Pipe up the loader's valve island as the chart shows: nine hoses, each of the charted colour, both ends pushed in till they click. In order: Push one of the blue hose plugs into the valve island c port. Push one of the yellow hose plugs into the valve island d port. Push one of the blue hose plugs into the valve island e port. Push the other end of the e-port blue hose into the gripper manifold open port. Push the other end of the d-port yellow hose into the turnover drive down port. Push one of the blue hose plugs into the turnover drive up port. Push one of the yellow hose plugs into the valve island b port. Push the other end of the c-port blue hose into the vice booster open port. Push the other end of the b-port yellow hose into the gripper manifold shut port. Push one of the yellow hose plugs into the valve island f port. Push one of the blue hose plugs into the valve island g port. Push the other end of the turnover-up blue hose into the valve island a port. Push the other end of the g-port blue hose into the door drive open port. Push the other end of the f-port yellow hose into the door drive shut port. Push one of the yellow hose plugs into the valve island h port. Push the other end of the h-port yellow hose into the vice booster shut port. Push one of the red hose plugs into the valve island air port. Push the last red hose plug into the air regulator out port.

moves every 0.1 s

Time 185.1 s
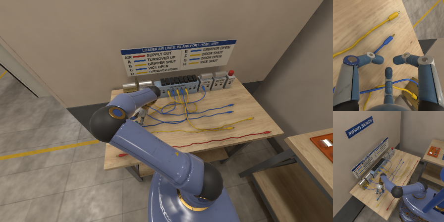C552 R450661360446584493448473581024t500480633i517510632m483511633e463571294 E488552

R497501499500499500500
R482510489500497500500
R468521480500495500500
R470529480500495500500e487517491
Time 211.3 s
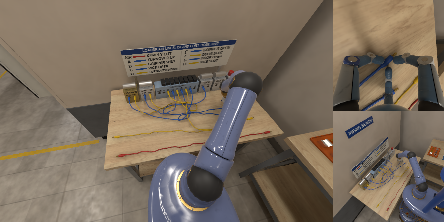C552 R620674401552584516566472431024t500480633i517510633m483510633e566571331 E488552

R500500500501500500500
hold
hold
hold
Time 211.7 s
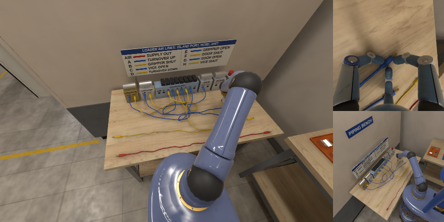C552 R620674401552584517566473430024t500480633i517510633m483510633e566571332 E488552

R500499500
R500499501
hold
hold
hold
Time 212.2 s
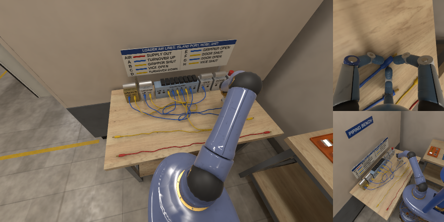C552 R620674402552584517566473430024t500480633i517510633m483510633e566571332 E488552

R500502500
R500505500t500503500i497498500m502498500
Rt500505500i495497500m504497500
R500503499
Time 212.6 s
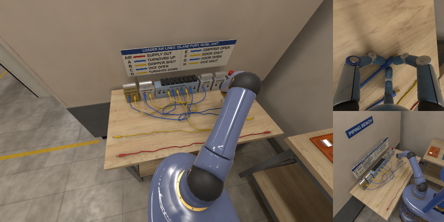C552 R620675402552584517566473430019t500483632i515509633m485510632e566571332 E488552

Rt500504500i499500499m504497500
Rt500499500m504497500
Rt500500499i498499499m501499499
R500501500t500503498i494496497m504497497
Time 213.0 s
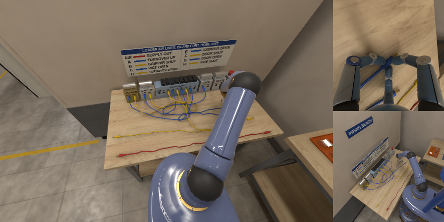C552 R620675402552584517566473430015t500484632i515508632m488508633e566571332 E488552

R500496500501500496500t500504498
R500490499502500492500
R499483499503500489500t500504498i498499500m504496497
R499480500503500489500m505495496
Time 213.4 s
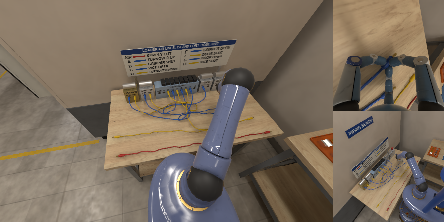C552 R620669402562576520563468429011t500485632i510506630m488508632e559568333 E488552

R499486500502500493500t500505497
R500495500501500497500i498499500m506494495
Rt500506496i498499499m507493494
Ri497498498m508492493
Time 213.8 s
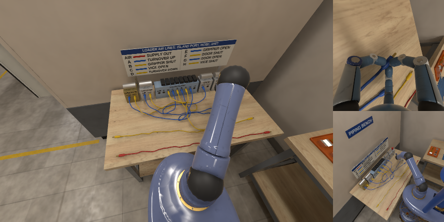C552 R620667402565573521562466429011t500485632i510506631m488508632e555566334 E488552

R499499499500500499500t500507496
R498492494500499496500t500507495i497498498m509491492e466497508
R497483489501498492500e434498513
R495474489502497490500t500508494i497498499m510490490e424503512
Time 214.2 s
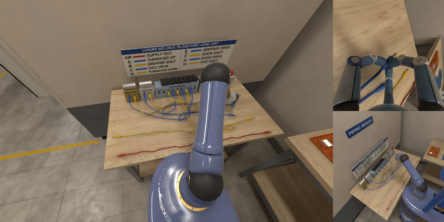C552 R619662399569568524561462430010t500486632i509505629m488508632e541565336 E488552

R496473489503497489500t500509494m511489490e429509509
R491472487503495487500i496498499m511489489
R482468484502492484500t500510493m512488488
R472463485503489482500t500511492m512488487e403555492
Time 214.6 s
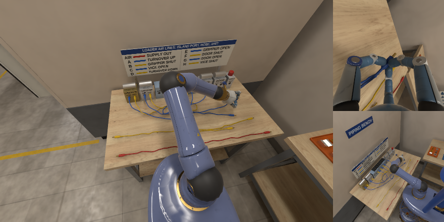C552 R613649393578553534560454435009t500486632i508504629m488507632e506575339 E488552

R463464486503486481500i495497499m513487487e411562481
R455466488504484480500t500512491i495497498m514487486e424559471
R450471489504483482500m514486485e436546463
R448477490502484484500t500513490i495497497m515486484e450535459
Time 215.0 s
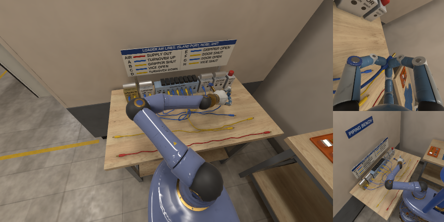C552 R592635388577530556561441447008t500486632i507504629m488507632e473597327 E488552

R447483492500484488500m516485483
R445487494499484491500t500514489i494497498m516485482
R444491496498484492500m517484481e468518452
R444495499497484493500t500515488m517484480e474516453
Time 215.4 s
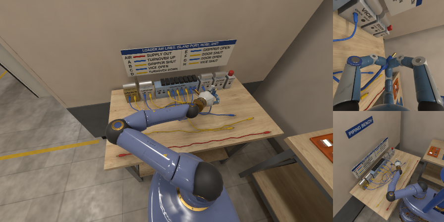C552 R568629387565522573564432463008t500486632i507504629m488507633e456604307 E488552

R443498501496483493500t500516487i493496497m518484479e478513453
R442501502496483494500e483508454
R443505504495484495500i494497498e488504458
R444508506494484495500e491502462
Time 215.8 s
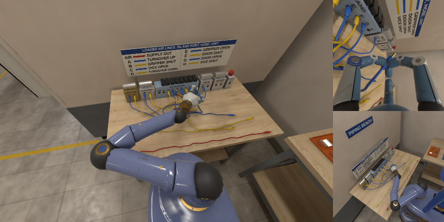C552 R545630388549522584565426481008t500486632i507504629m488507633e449608287 E488552

R445511509493484495500i495498499m517483479e494503469
R447514511493484495500t499515487
R448519514492484494500t499515488i496498500m517483480
R451523516491485494500t499514488i498499501m516483480
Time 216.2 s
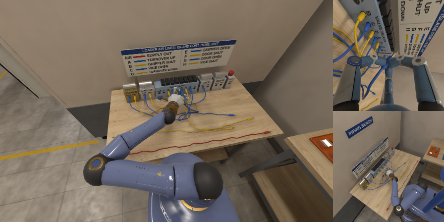C552 R518638393528529591558419507009t500486632i507504629m488507633e447610276 E488552

R454528519490486495500t499515487i497499500m517483479e500502500
R460533522489486495500t499515487i497499501
R468537525489487495500t499515487i498499501
R475538526489490495500t499515488e504505526
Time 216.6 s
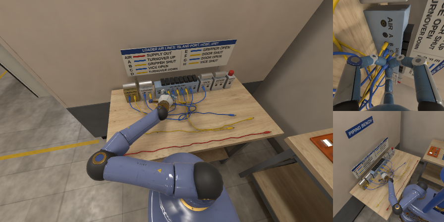C552 R501652403514541590547417530009t500486632i508504630m488508633e447611279 E488552

R484533522491495497500e505503525
R492523515493498499500t499515488i499500502m516482479e504500519
R498511508e502497511
Rt499514488
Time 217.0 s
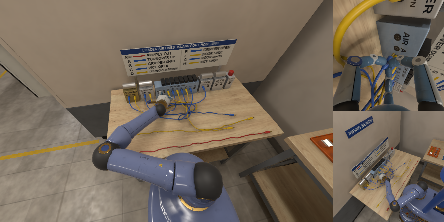C552 R497661409512548587544419538009t500486632i508504630m488507633e449612287 E488552

Rt499511491i501501502m512486486
Rt499511491
Rt499512490m513486484
R500500500t499512490
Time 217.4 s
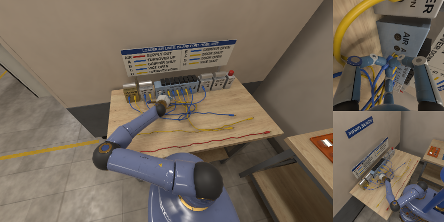C552 R497661409512548587545419539009t500486632i509505630m488508633e449612287 E488552

hold
Rt499512490i499500501m514485484
R500500501499501500500t499513490m514484483
R498500504497505499500t499513490
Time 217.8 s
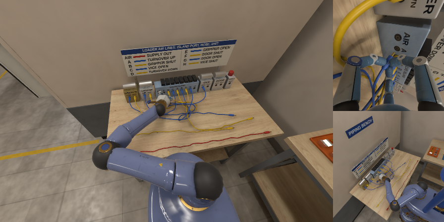C552 R497662409514549586545420539010t500486632i509505631m489508632e449611287 E488552

R497500507496509499500t499513490
R495500508495511499500t499514489i498499501m515484482
R495499507496509499500t499515487i496498499m517483479
Rt499516486i493497497m518482477
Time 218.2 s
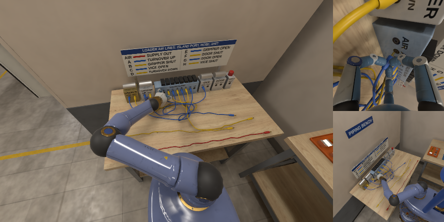C552 R496662412525553581549421537010t500486632i510505631m489508632e452595293 E488552

R499499501499502500500t499515487i495498499m516483480
Rt499512490i498499500m513485484
Rt499511491m512485485
Rt499512491m513485484
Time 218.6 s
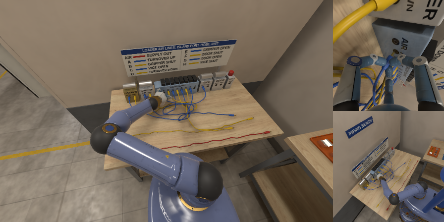C552 R496662413526554580549421537010t500486632i509505631m489508632e454592294 E488552

Rt499512491
hold
R501499500
R501498500
R501498500
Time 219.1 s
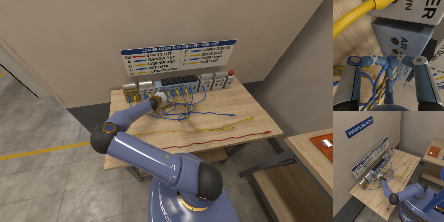C552 R496661413526554580549421537010t500486632i510505631m489508632e454592294 E488552

R501498500
hold
hold
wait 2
R500500502
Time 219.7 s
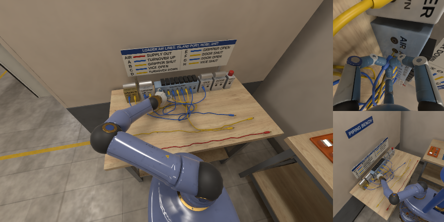C552 R496661413526554580549421537010t500486632i510505631m489508632e454591294 E488552

R499501504
R499501505
R499500506
R499499504
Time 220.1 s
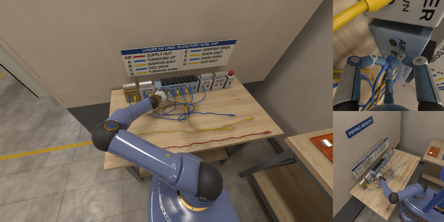C552 R496661415526554580549421537010t500486632i510505631m489508632e455591296 E488552

hold
Rt499513490m514484483
Rt499512490i498500500
R501501500501499500500t499514489i497499499m515484481
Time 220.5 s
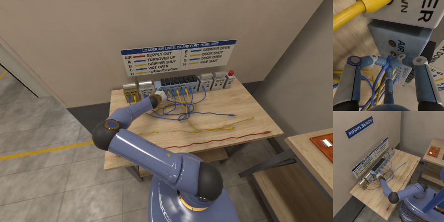C552 R496661415526554580549421537010t500486632i510505632m489508632e455591296 E488552

R501504500508495501500t499513490i498500500m514484483
R500504500517490502500
R498500501523486502500t499514489i497498500m516483481e492615469
R497499502524485502500t500515490i484491486m519488484
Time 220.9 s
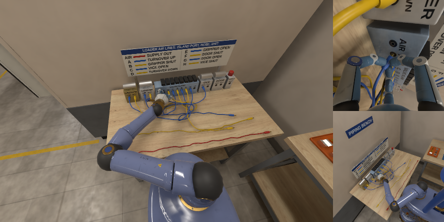C552 R496662415514537592547416527009t500486632i509505632m489508632e449624287 E488552

R497498503t500516489i482490482m521487481e509554490
R498498505501499500500i484490484e500497504
R498499507496502500500t500517488i485491487
R497499508i486492489m522486480
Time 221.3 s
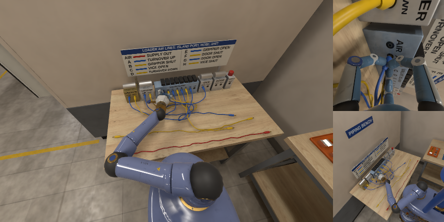C552 R495662417509530595546414522007t500486632i505503627m488508633e450633286 E488552

R497500510500500500500
R497500510
R497500510
hold
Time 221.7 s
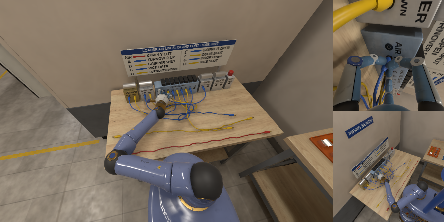C552 R494661418510530595546414522006t500486633i503503625m488508633e450631288 E488552

R499501503i489493493
R500501497
R500501496
R501500497
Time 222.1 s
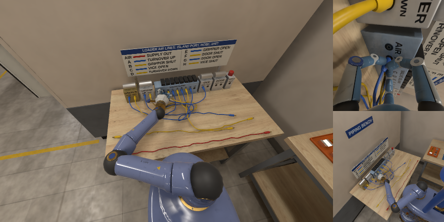C552 R494661417509530595546414523005t500487634i503503625m488509635e450631287 E488552

Rm522485477
hold
R500499500
hold
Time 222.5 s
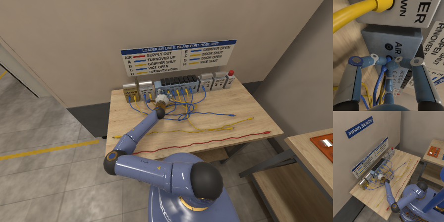C552 R494661417509530595546414523005t500486634i503503625m488509635e450631287 E488552

hold
R500500499
R500500500500500500500
hold
hold
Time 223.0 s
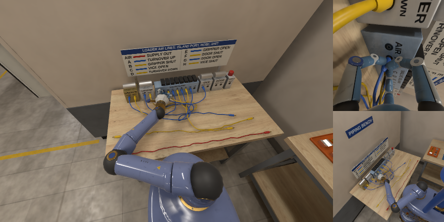C552 R494661417509530595546414523005t500486634i503503625m488509635e450631287 E488552

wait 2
Rt500510493i494496496m514491489
Rt500501499i499499499m502499499
Rt500499500i501500500m499500500
R500500500t500498500i501501500m498501500
Rt500497500i502501500m498501500
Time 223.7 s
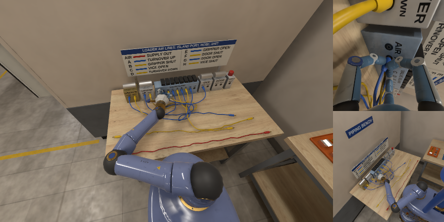C552 R494661417509530595546414523008t500485634i504503625m487510635e450631287 E488552

Rt500497500i503502501m497501500
Rt500494499i508505503m494502499
Rt500496499i510505505m495501498
Rt500498499i509504505m497500498
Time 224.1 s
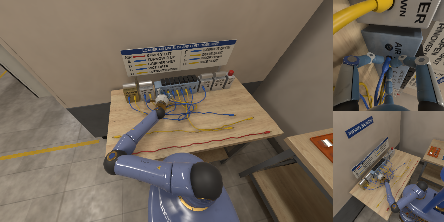C552 R494661417509530595546414523021t500479633i512507629m482511633e450631287 E488552

Ri506503504
R501500499500496497500i504502502m500499499
R503502497500489490500e505520501
R504502496500484485500m500499500e506520505
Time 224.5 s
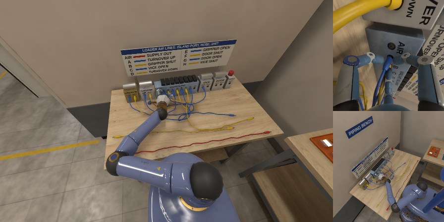C552 R495662417502530595535410527024t500480633i517510632m482510632e451635287 E488552

R504502496500481483500i501500501e507513512
R503502497500481483500e507507516
R503502498500481483500e507501520
R503501498499484487500e505497519
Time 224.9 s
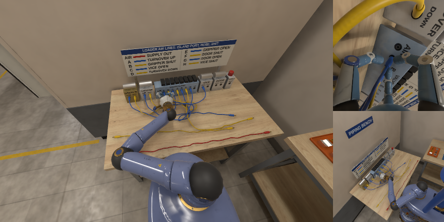C552 R496663415484532593503405532025t500480633i517510633m482510632e454638293 E488552

R502500499499492494500
hold
R500500500500499500500
hold
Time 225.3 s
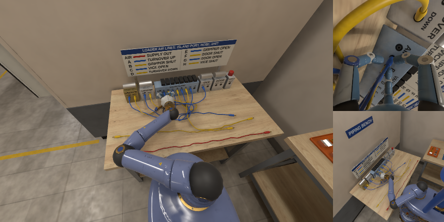C552 R496663415480533592498406533025t500480633i517510633m482510632e455638296 E488552

hold
R500500499e499495501
R501500498t500503500i497499500m502499501e498492501
Rt500506500i495498500m504498501e499495501
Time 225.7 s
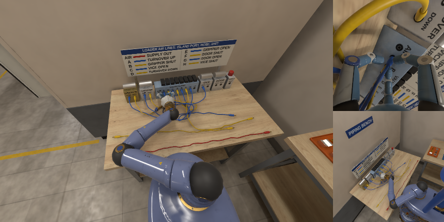C552 R496663415480533592498406533024t500480633i517510633m482510633e454636296 E488552

Ri495498500m504498500
Rt500505500i495497500m505497500
Rt500504500i496497500m505497500
Rt500504500i498498500m505497500
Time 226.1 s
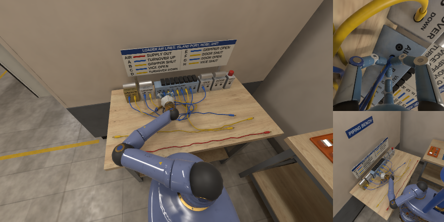C552 R496663415480533592498406533011t500488633i512507634m488507634e454636296 E488552

Rt500505499i500500499m501500499
Rt500503497i494497496m505497496
Rt500509493i486492489m514492489
Rt500511491i482489486m517490486
